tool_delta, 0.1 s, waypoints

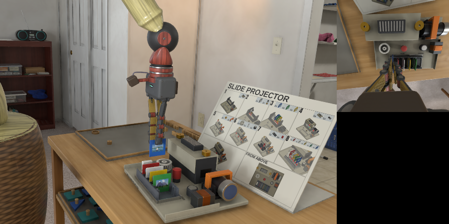R -17 299 881, -1 100 1, 45 2 -89, 2. Base. Camera 435, 1 24 97, 100 -5 0

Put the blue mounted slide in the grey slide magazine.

R493535498499500498498 B501501500
